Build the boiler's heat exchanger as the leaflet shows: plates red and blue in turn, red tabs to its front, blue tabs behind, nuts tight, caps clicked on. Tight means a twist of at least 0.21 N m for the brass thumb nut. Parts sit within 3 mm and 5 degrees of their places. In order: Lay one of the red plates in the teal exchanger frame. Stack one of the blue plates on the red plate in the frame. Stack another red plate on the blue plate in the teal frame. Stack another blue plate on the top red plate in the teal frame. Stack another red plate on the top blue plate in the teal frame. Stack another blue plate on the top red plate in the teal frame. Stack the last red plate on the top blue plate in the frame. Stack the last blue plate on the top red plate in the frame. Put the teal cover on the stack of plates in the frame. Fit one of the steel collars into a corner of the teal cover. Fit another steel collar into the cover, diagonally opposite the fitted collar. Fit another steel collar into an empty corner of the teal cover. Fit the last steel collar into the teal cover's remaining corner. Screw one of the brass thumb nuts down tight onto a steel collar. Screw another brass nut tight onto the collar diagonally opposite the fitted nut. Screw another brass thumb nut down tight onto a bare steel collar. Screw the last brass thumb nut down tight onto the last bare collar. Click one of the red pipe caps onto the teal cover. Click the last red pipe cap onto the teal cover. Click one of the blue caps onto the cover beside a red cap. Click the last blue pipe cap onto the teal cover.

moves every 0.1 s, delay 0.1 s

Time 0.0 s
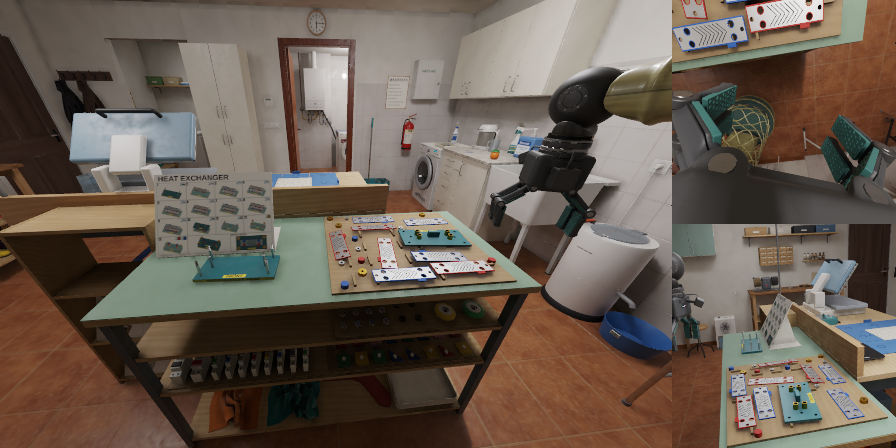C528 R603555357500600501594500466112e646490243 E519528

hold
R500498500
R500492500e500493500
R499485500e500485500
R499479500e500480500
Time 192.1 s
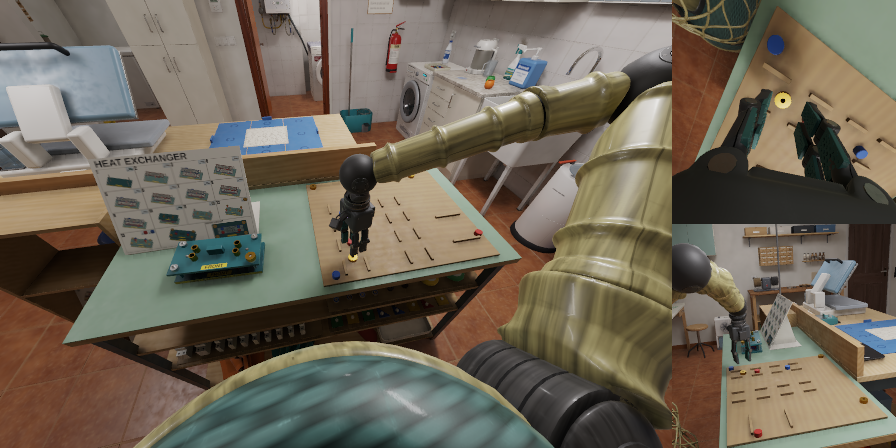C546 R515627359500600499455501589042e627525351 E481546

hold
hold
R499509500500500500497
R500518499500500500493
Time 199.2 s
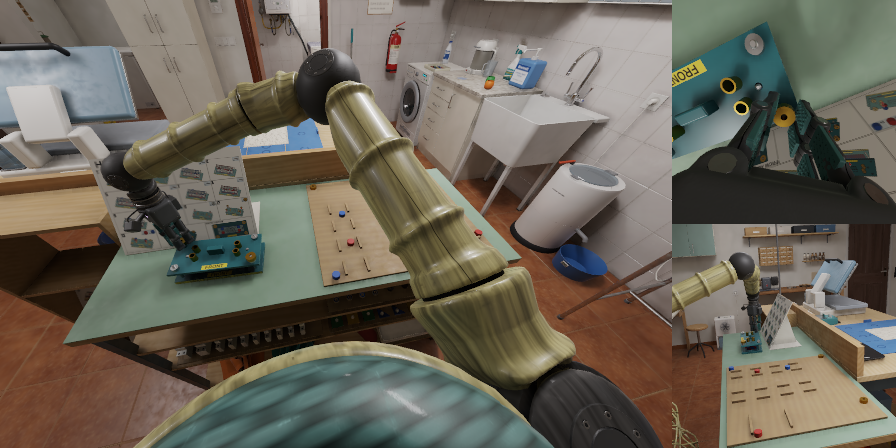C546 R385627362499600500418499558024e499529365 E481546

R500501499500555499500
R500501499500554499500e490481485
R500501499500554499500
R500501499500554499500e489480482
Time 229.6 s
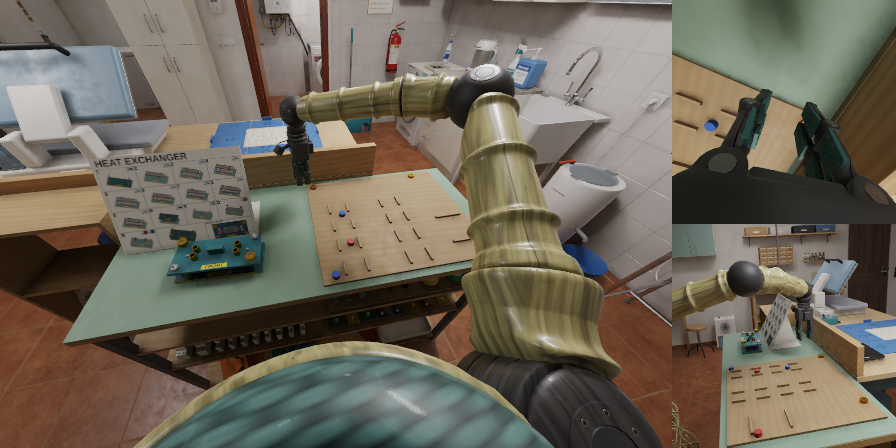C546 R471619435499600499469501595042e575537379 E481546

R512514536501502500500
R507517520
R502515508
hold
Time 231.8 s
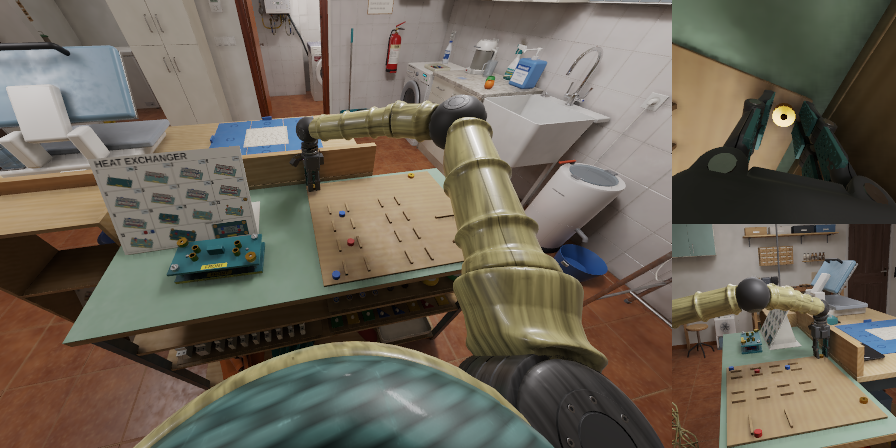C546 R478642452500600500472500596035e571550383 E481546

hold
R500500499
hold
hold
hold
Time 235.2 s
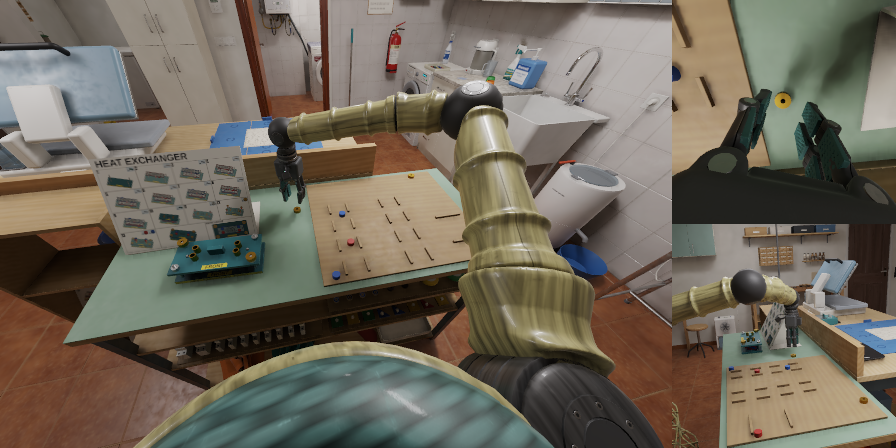C545 R463629417500600500403500523043e575544381 E481546

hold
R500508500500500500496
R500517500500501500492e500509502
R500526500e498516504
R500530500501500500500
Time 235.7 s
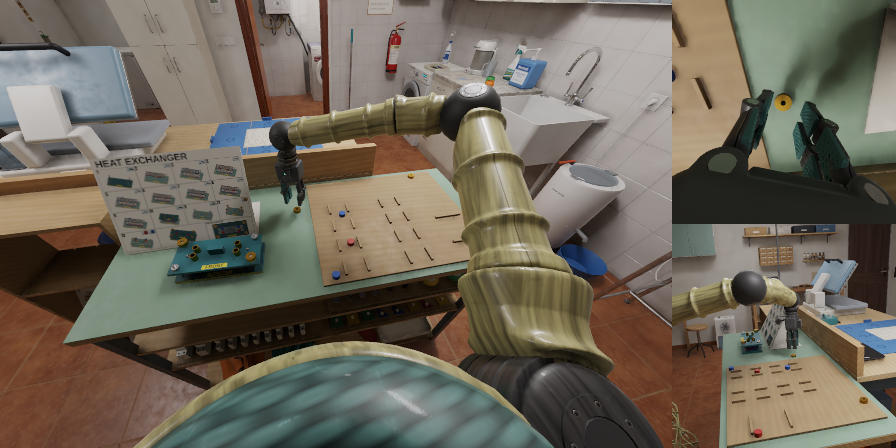C545 R463633417500600500403500524035e574545381 E481546

R500525499
R500515499
R500507499
R500502500
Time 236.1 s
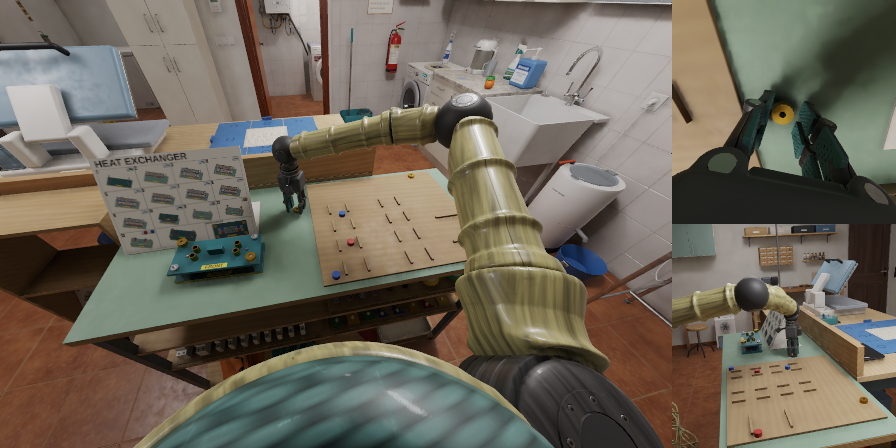C546 R464643417500600501403500524035e573550382 E481546

hold
R500499500500500500481
hold
hold
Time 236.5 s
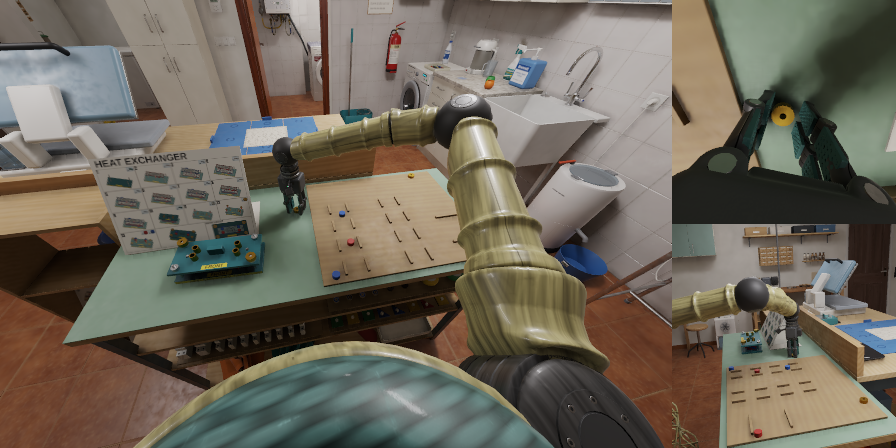C546 R464644417500600501403500524034e573550382 E481546

hold
hold
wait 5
R500490500
R500479499e504493498
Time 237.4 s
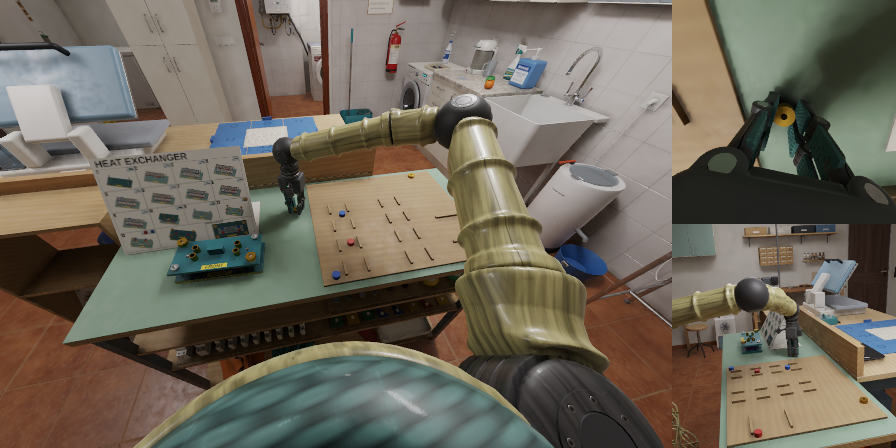C546 R464644417500600501403500524023e573550382 E481546

R500463498e506486496
R498452496500498500500e505478494
R489450486500492500500e498478495
R480458474500485500500
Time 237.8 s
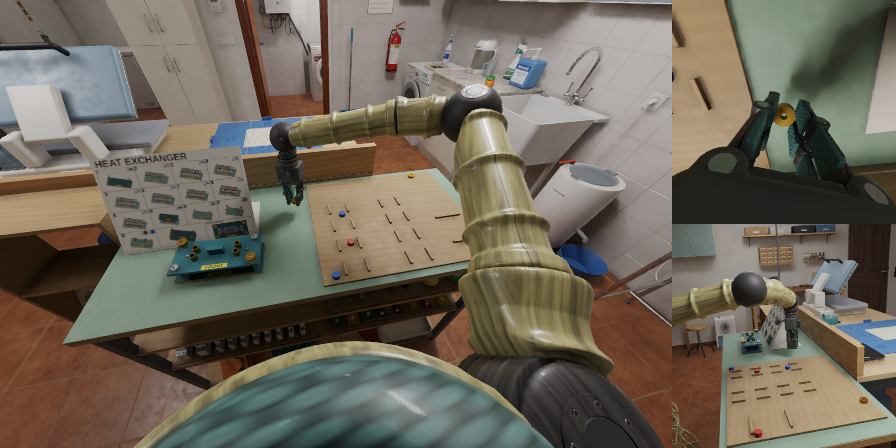C546 R463629417500600501403500523023e575544380 E481546

R470476462499477499500
R462491454499471499500e472494502
R458500451500470500500e468501504
R458501452500470500500e465501503
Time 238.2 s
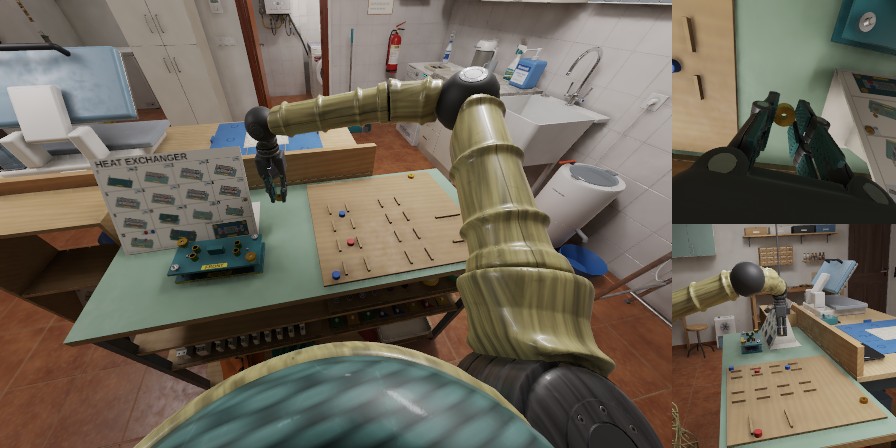C545 R451618401500600501401500490023e568538380 E481546

R458500453499470500500e462501502
R456500453499470500500e459502501
R456500453500470500500e457502500
R456500453500470500500e455502498
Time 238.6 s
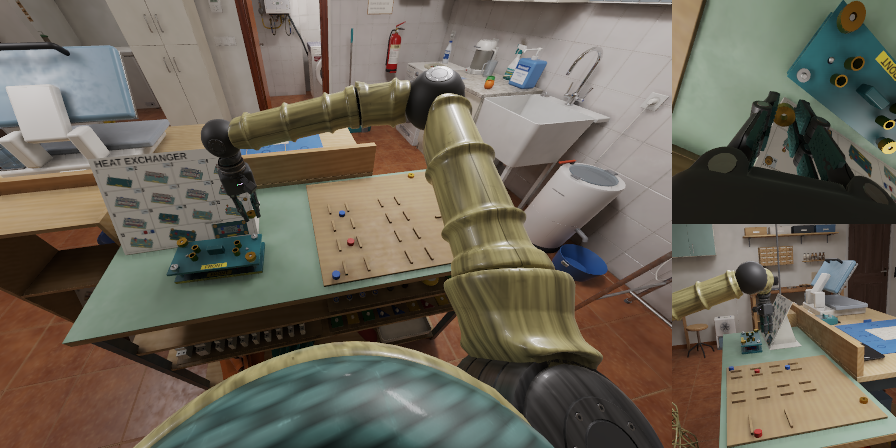C546 R432618380500600500415501447023e551538381 E481546

R455500454499471501500e453504496
R455500454499471501500e452505494
R455500455500471500500e451506492
R456500457500472500500e450507490
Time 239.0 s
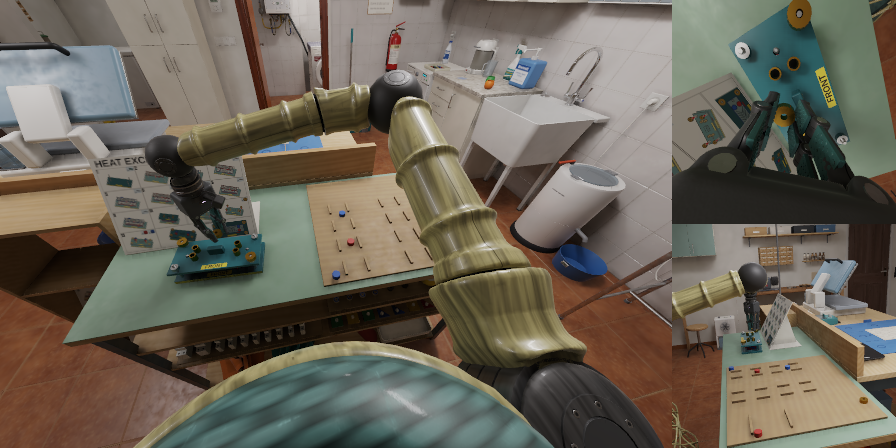C546 R413618359500600500448500415023e530539379 E481546

R462502462500476500500e458507490
R470505469500481501500e466507491
R481510480499487501500
R491514490499493501500
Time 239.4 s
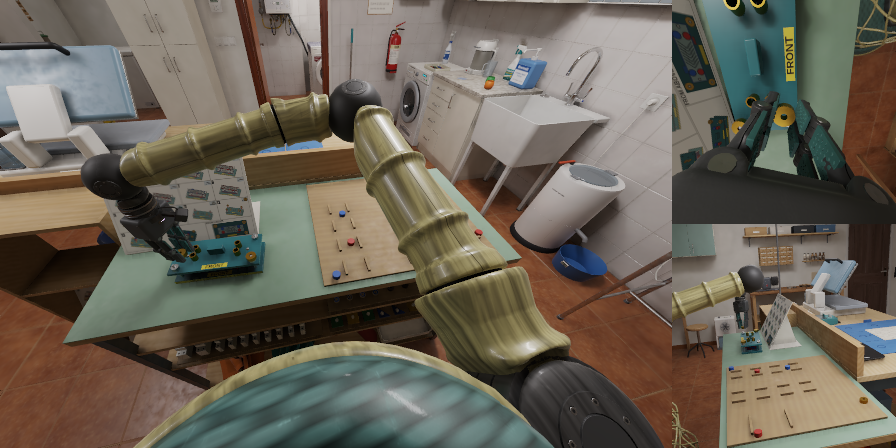C545 R396619343501600501482501402023e511542374 E481546

R497510497
hold
R500499500
hold
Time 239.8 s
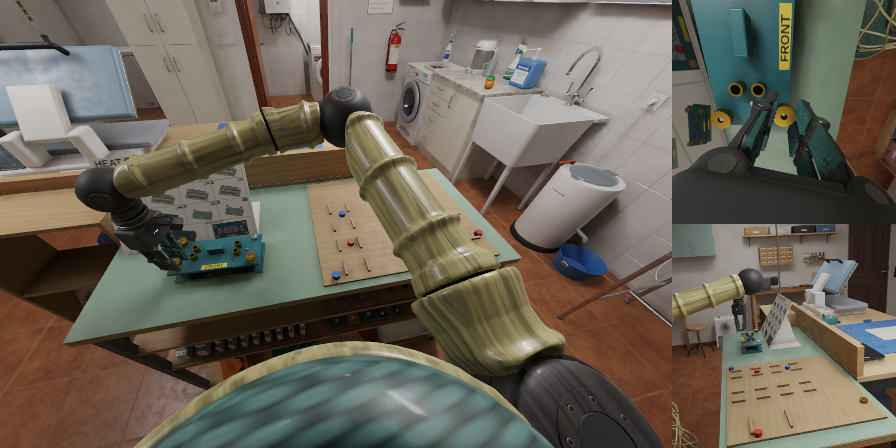C546 R393623340500600500489500401023e507544374 E481546

R499500500
R494501502
R489503503
R488506502
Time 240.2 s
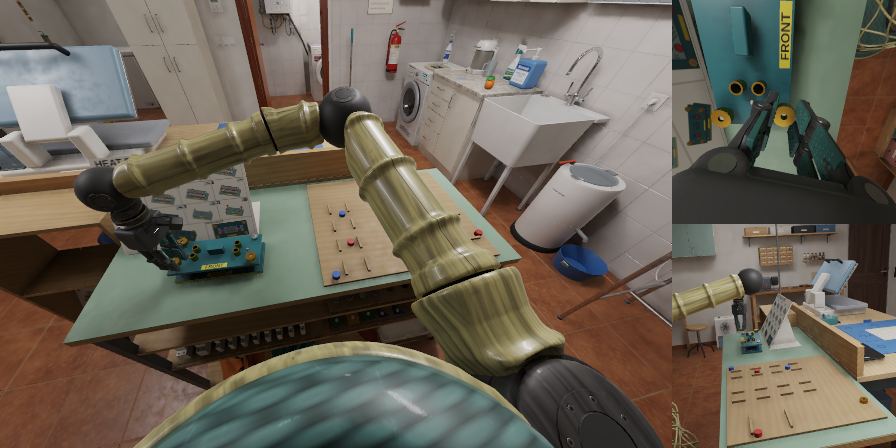C546 R392623340500600500488500401023e506545374 E481546

R491508501e491507498
R496507501501500500500e496507500
R499505500
R500503500
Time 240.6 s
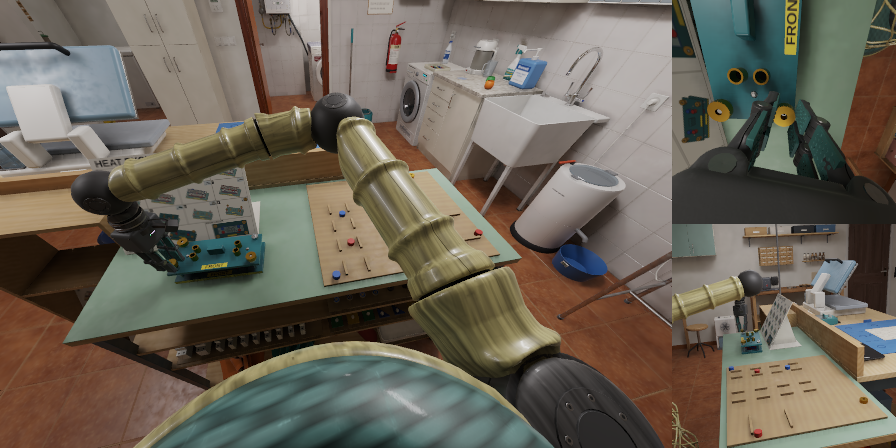C546 R389626341500600500489500401023e503547373 E481546

hold
hold
R500500500
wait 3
R499501500500521500505e500496499
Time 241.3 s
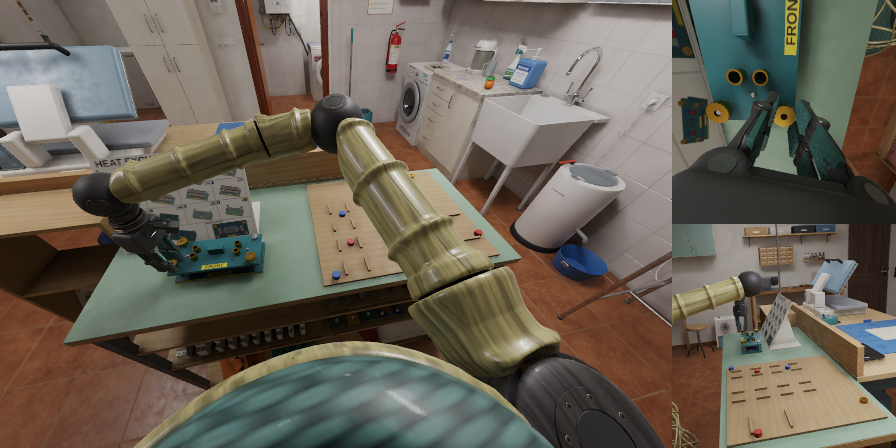C546 R389627341500600500488500401023e503547373 E481546

R499501500500542500500e499490497
R499501500501550500500e498489496
R499501500501551500500
R499501500501551501500e499487496
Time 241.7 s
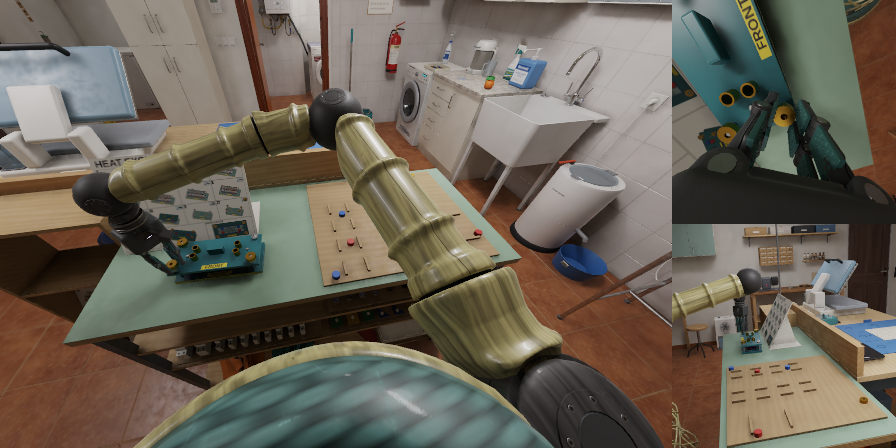C545 R389627341500600500442500419023e502544372 E481546

R499501500501552501500
R499501500501552500500e498486495
R499501500501552500500
R499501500501552500500e497485493
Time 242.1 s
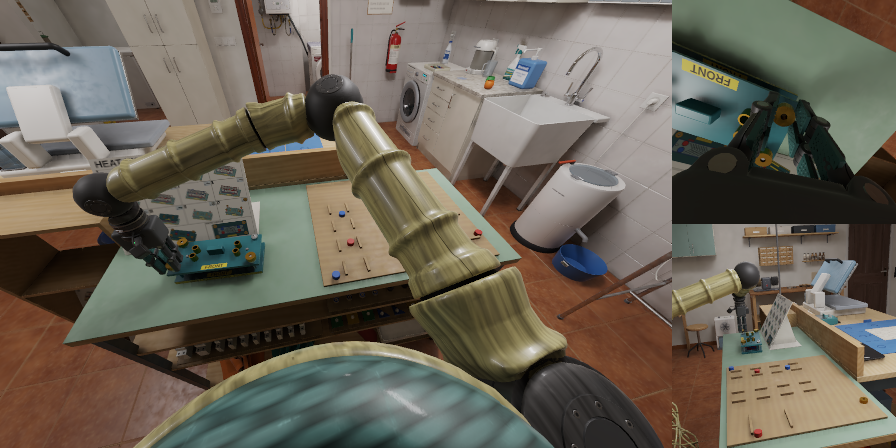C545 R388627341500600500401500484023e501538370 E481546

R499501500501552500500
R499501500501551501500e496483492
R499502499501551501500
R499502499501552500500e495482490
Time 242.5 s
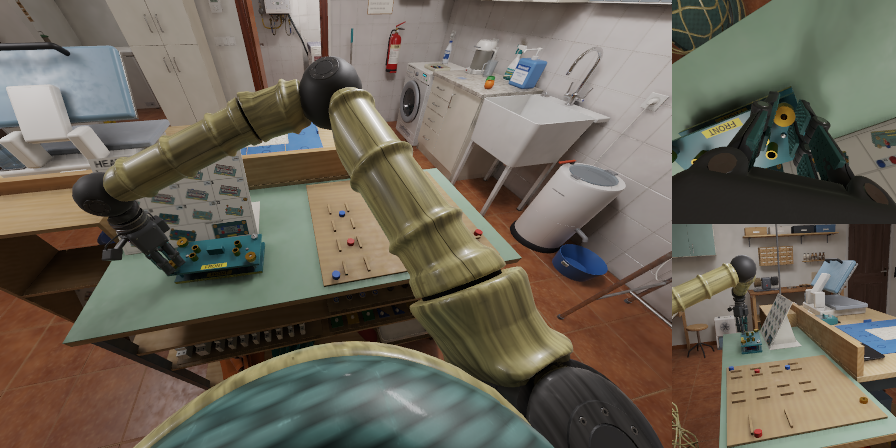C545 R389627341500600500419500559023e500531366 E481546

R499502499500552500500
R499502499500552500500e494482488
R499502499501553500500
R499502499501554500500e492478484
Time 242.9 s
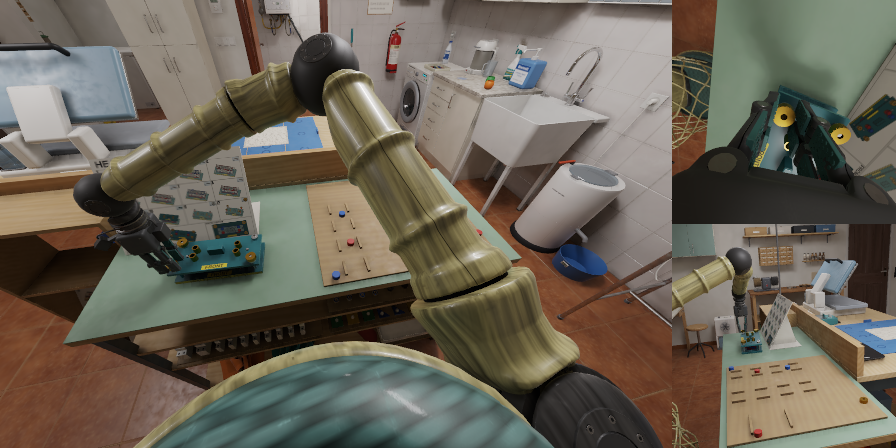C545 R388627341500600500485500599023e498523362 E481546

R499502499501554500500
R499502499501554500500e490478481
R499502499501554500500
R499502499500554500500e489477477
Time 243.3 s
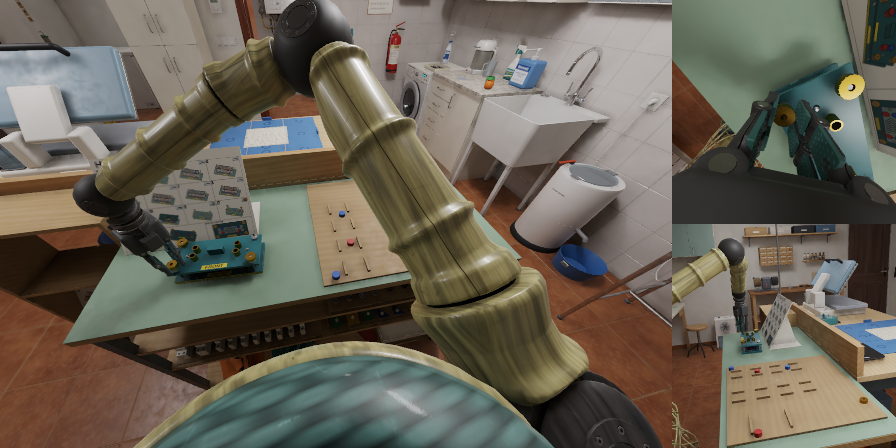C545 R388627341500600500563500578023e494513354 E481546

R499502498501554500500e487478475
R499502498501555500500
R499502498501555500500e484478470
R499502498501554500500
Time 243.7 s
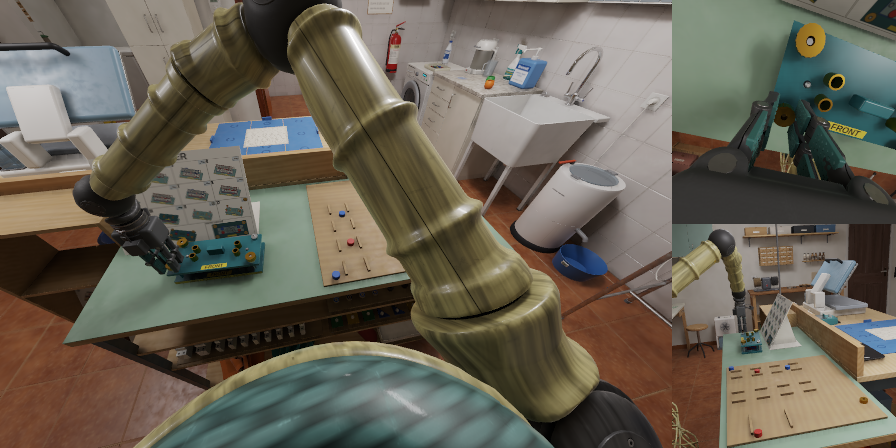C546 R388627341500600500600500506023e489503343 E481546

R499502498500554500500
R499502498500552500500e483484469
R499502498501546499500e490493483
R499502498501528499510e499502501
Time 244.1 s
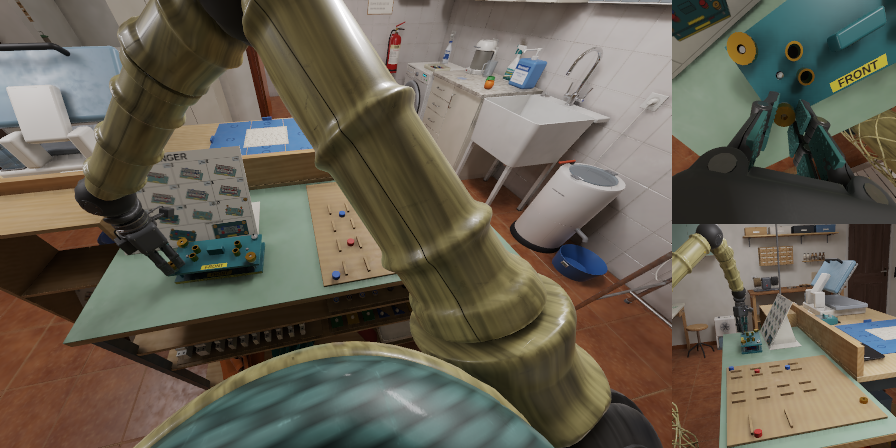C545 R389627342500600500573500431023e483494330 E481546

R500502498500491500508
R500502499499459500500e515517530
R500500500499447500500
R500500501499446500500e516522533
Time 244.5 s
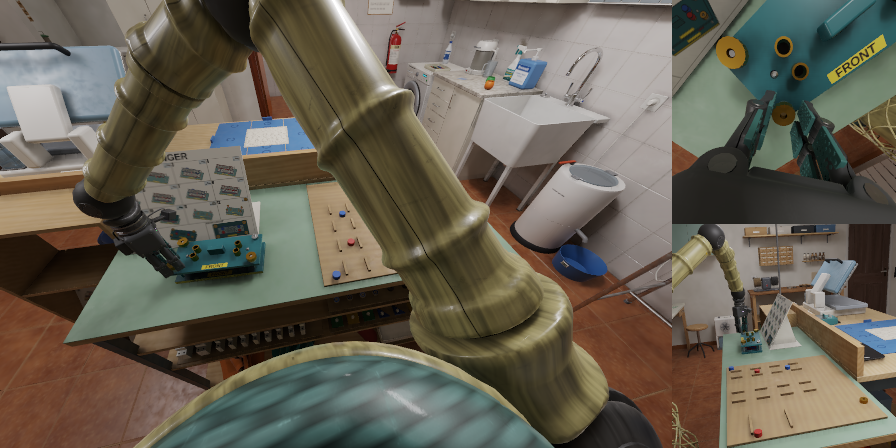C545 R389627341500600501577500436031e485498336 E481546

R500499500499446500500
R500500500499446500500e514524528
R500500500500446500500
R500500500500446500500e511524523
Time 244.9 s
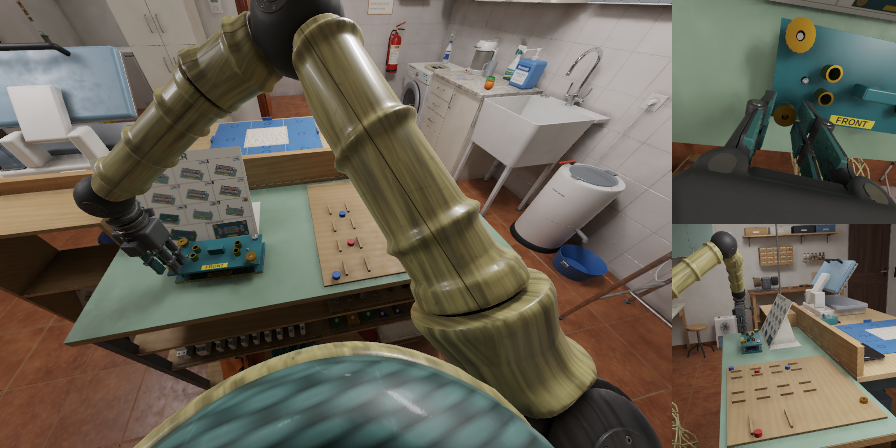C545 R389627341500600500599500513031e492508349 E481546

R500499500499446500500
R500501500499446500500e509525520
R500501500500446500500
R500501499500446500500e507522515
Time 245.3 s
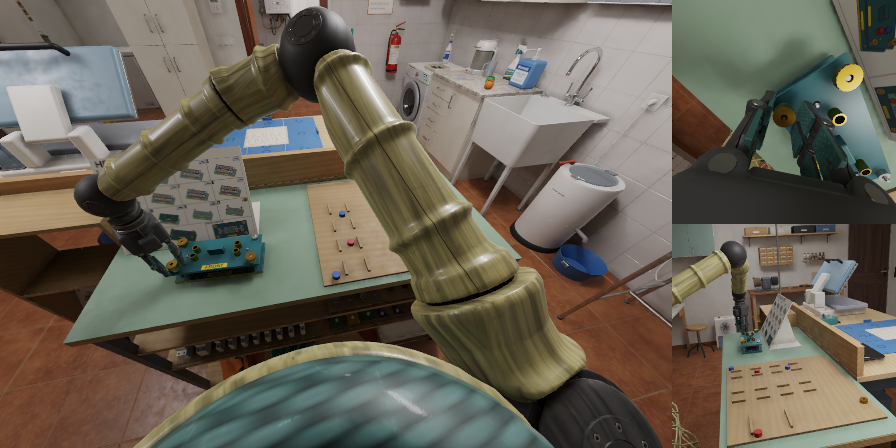C546 R389627341500600500557500582031e496518358 E481546

R500499499500447500500e507523515
R500500500500448500500
R500500500500449499500e504520511
R500500500500449499500
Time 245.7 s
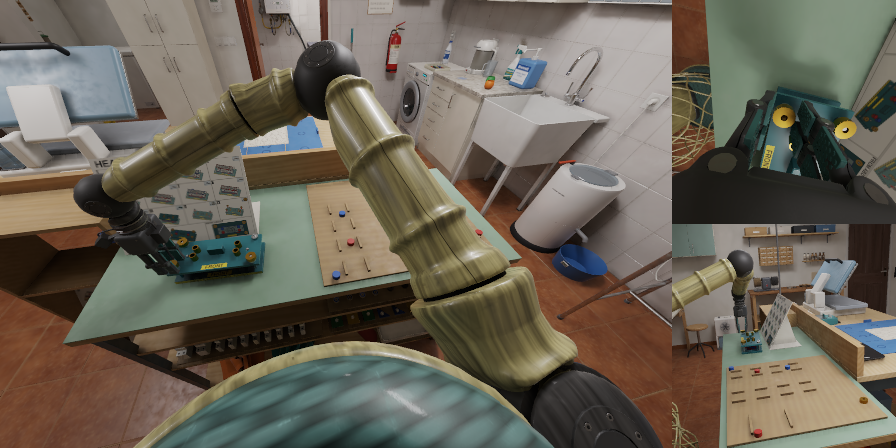C546 R388627341500600501480499598031e499527364 E481546

R500500500499449500500e504518509
R500500500499448500500e504518508
R500500500500448500500e502518507
R499500500500449500500
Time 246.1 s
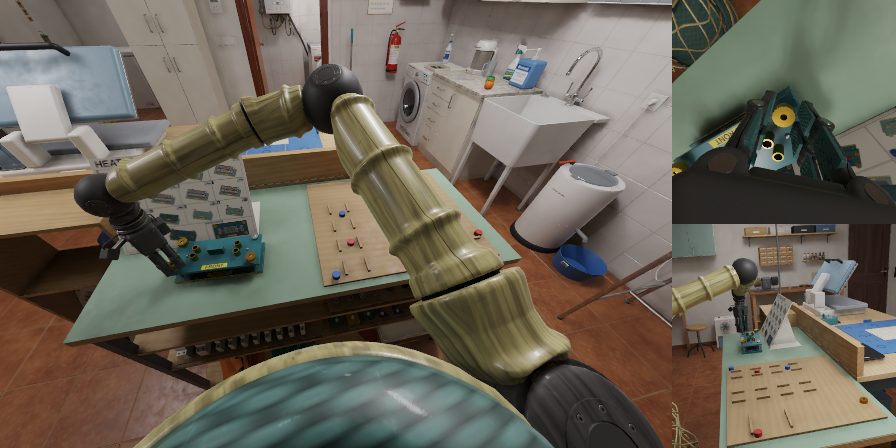C546 R389627341500600500416500555031e501535368 E481546

R500501500500449500500e502515506
R500500500500449500500e502516506
R501500500500449499500e502515505
R500500500500448499500
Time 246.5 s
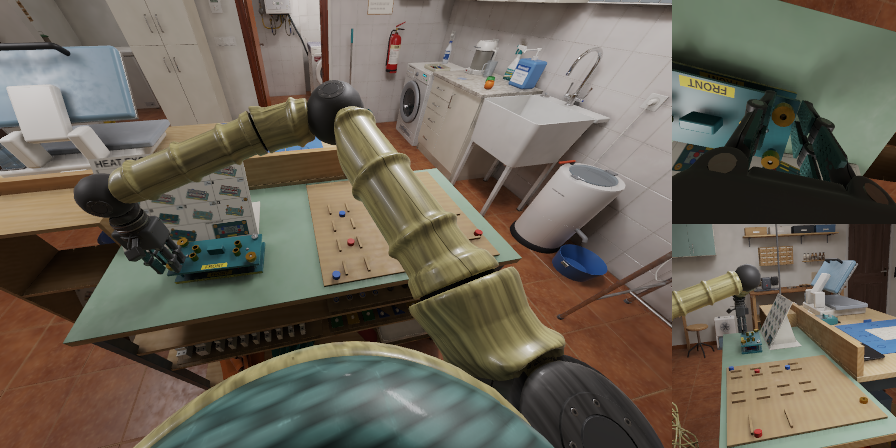C546 R389627341500600500402500480031e502542371 E481546

R500500499499448500500e501513504
R499500499499448500500e503514505
R500500500500449500500e500512503
R500500500500449500500e501511503
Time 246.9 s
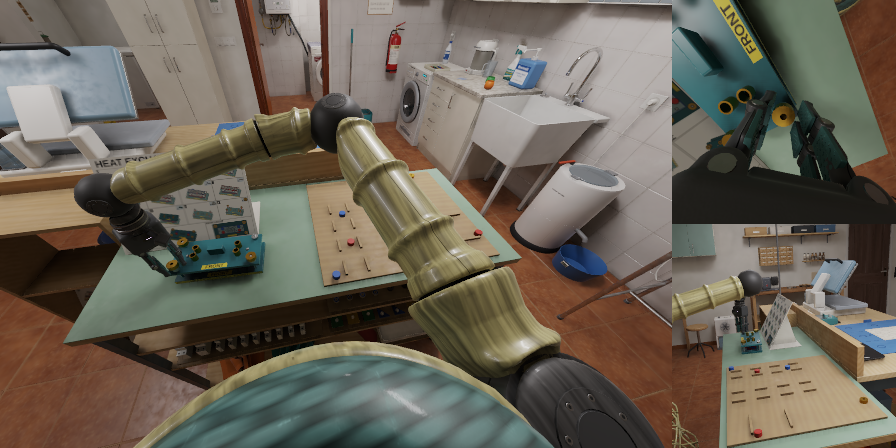C546 R388627341500600500446500416031e503547373 E481546

R500500500500458500500
R500500500500479499500
hold
R500500499500500500500
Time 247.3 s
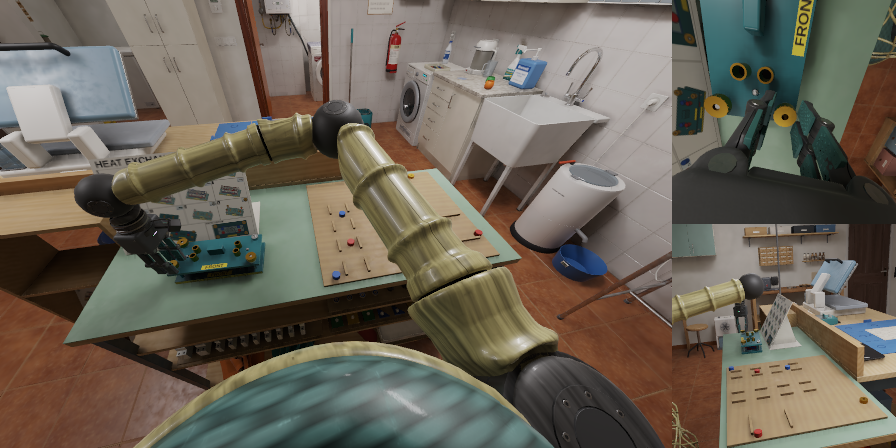C546 R389628341500600500499500400031e503550374 E481546

R500500500
R500500500500510500488e500501500
R500500500500530500500e500497499
R500500500500546500500e500492498
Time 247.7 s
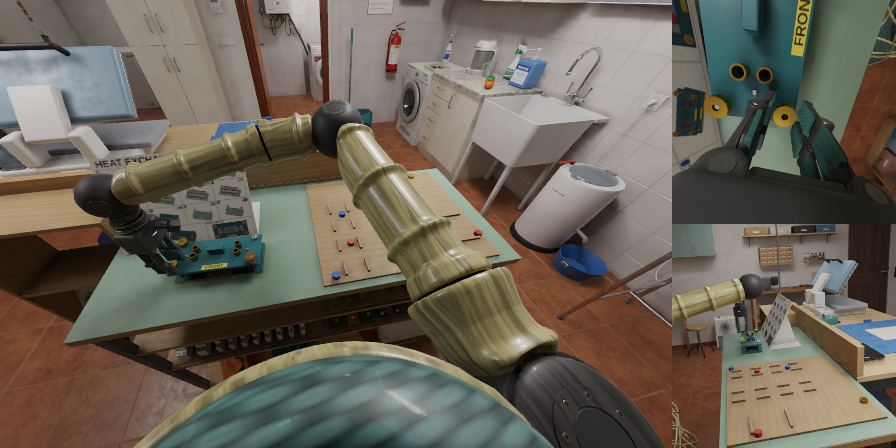C546 R388627341500600500494500400027e503550373 E481546

R499500500501552500500e499489497
R499500500501552500500
R499500500501552501500e498487496
R499500500501552501500e499489497
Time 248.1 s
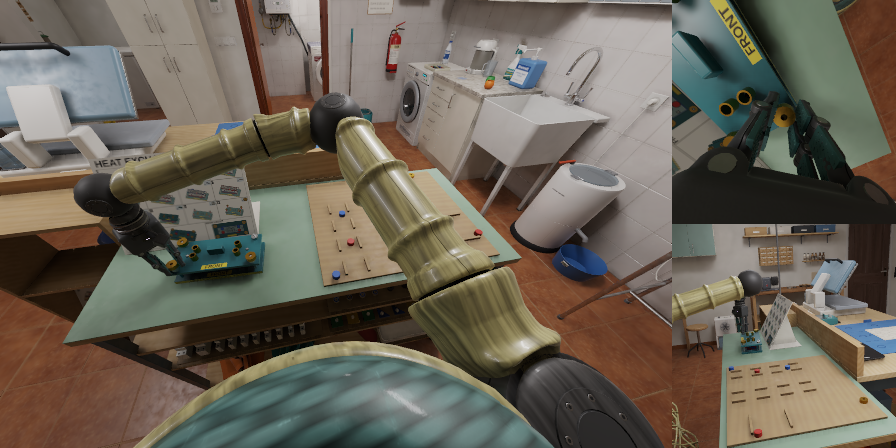C546 R389627341500600500429500430024e502546372 E481546

R499500500501552500500e499487496
R499500500501551500500
R499500500501552500500e498485494
R499500500501552500500
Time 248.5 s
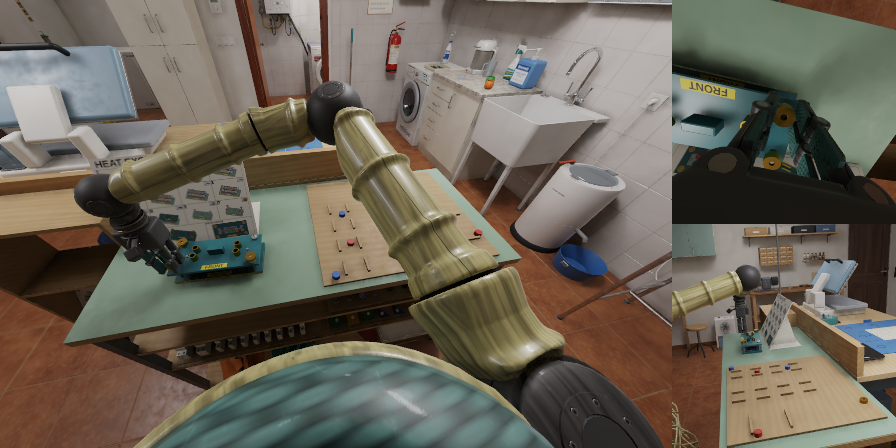C546 R389628341500600500400500501024e502540370 E481546

R499500500501552500500e498485494
R499500500501552500500
R499500500501552500500e496483492
R499500499501552500500
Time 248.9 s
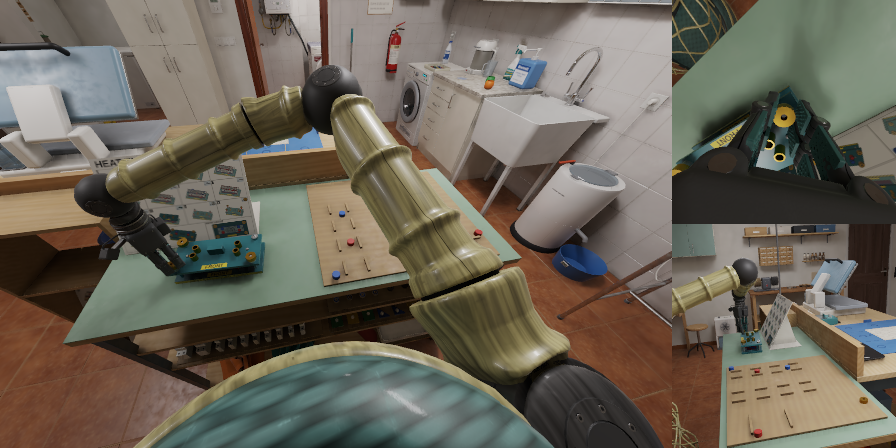C546 R389628341500600500431500572023e500533368 E481546

R499500499501551500500e495482490
R499500499501551500500
R499500499501553501500e495480488
R499500499501554500500
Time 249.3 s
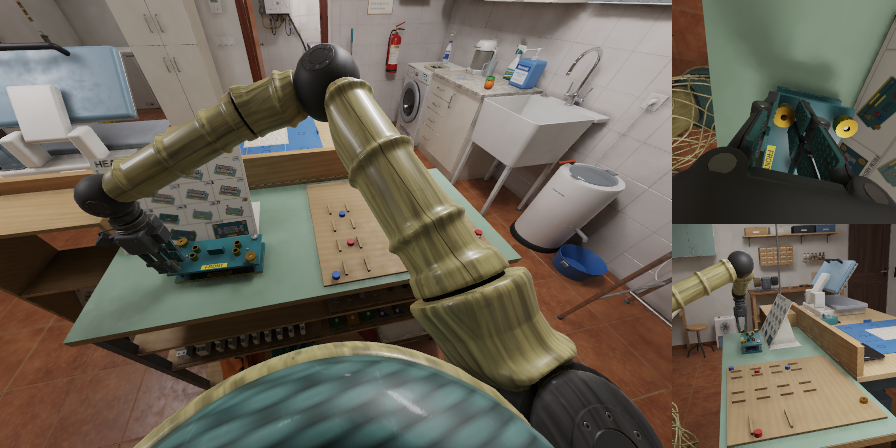C546 R389628341500600500502500600023e498525363 E481546

R499500499501554500500e492478484
R499500499501554500500
R499500499501554500500e491477481
R499501499501554500500
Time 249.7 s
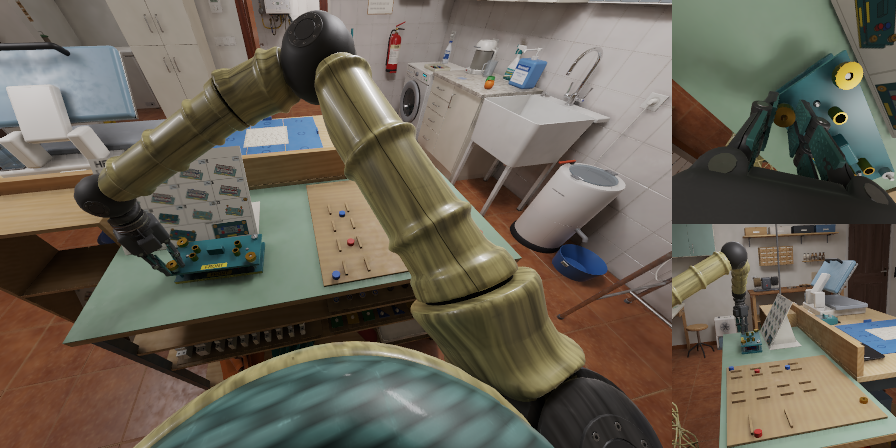C546 R389627341500600500575500566023e495516356 E481546

R499501499501554500500e489477478
R499501498501554500500
R499501498501554500500e487477473
R499501498501554500500
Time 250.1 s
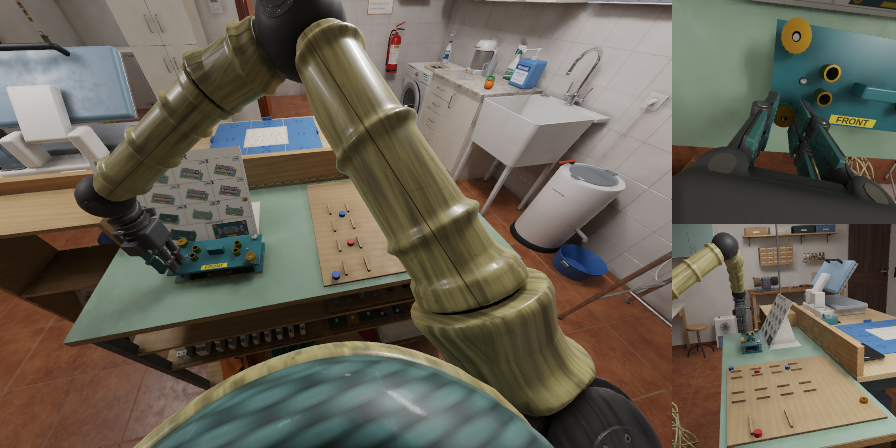C546 R388628341500600500599500489023e491506347 E481546

R499501498500554500500e485479470
R499501498500553500510e484481470
R499501498501525500507
R500500499501481500500e505507511
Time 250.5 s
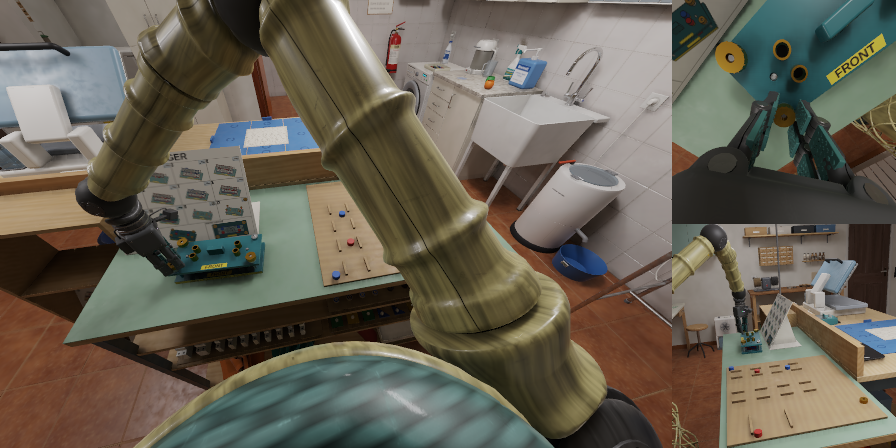C546 R388628341500600500560500420028e484497334 E481546

R501500501500453500500
R502500502499446500500e515522531
R500499500499446499500e515524530
R499499499500446500500
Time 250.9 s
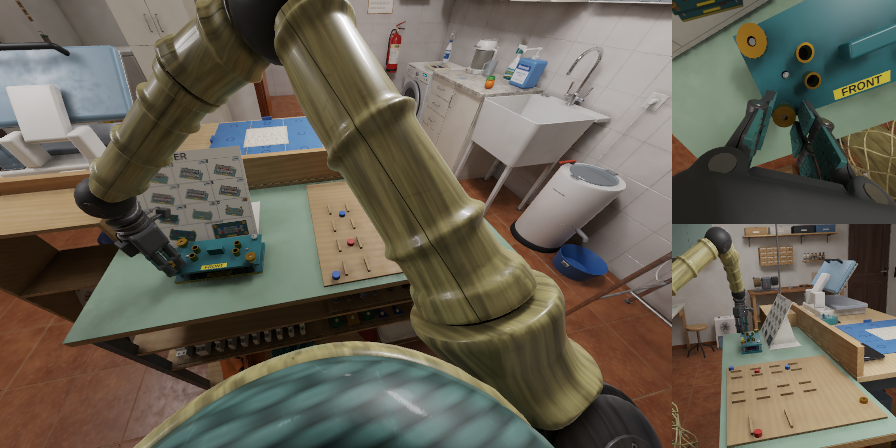C546 R388628341500600500592500460031e488502342 E481546

R500500500500446500500e512523525
R500500500500446500500
R500501501499446500500e510525522
R500500500499446499500e509525520
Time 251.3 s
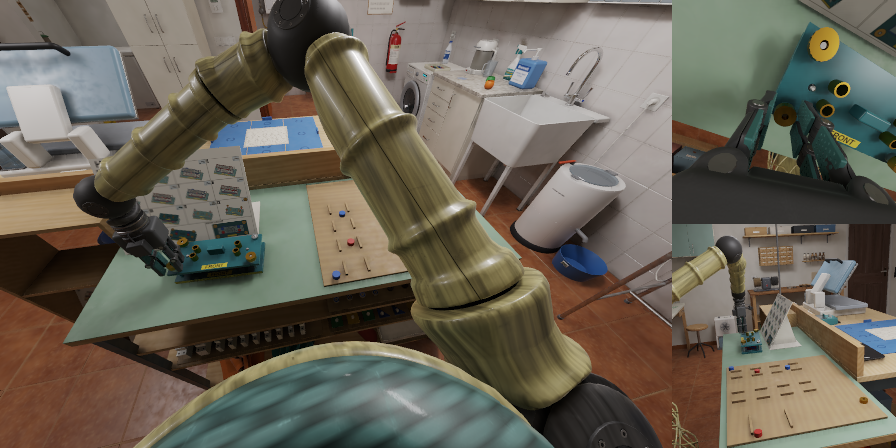C546 R388628341500600501591500541031e494512353 E481546

R500500500500446500500e508524518
R500500500500446500500
R500500500500447500500e506522514
R499500500500447500500
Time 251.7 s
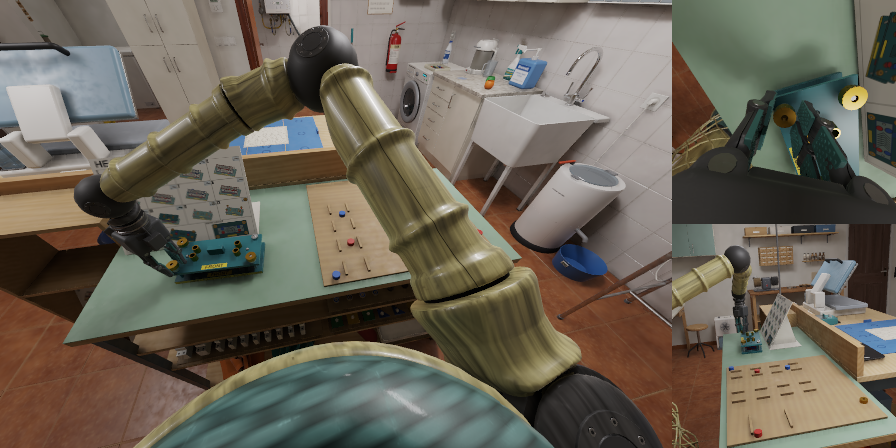C546 R389628341500600500532500595031e498522361 E481546

R500501500500448500500e505520511
R501500500500449499500
R500500500499449499500e504518509
R500500499499448500500e504520510
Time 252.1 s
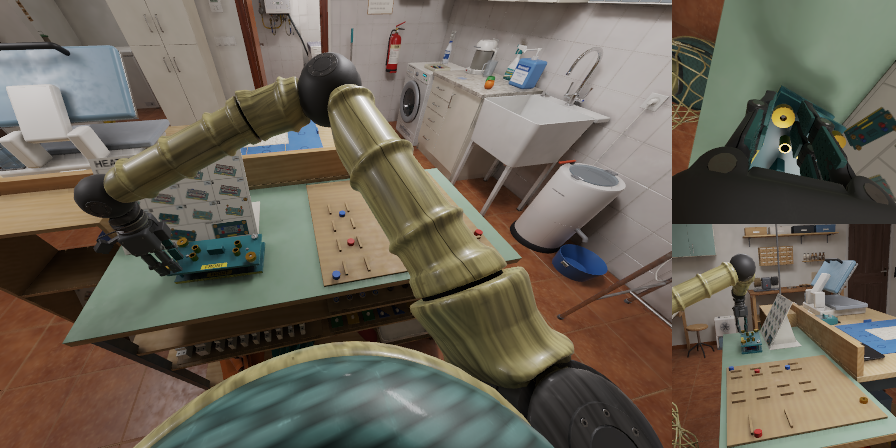C546 R389627341500600501454499589031e500530366 E481546

R500500500500448500500e504518508
R500500500500449500500
R500500499500449500500e502515506
R499500500500448500500e502516506
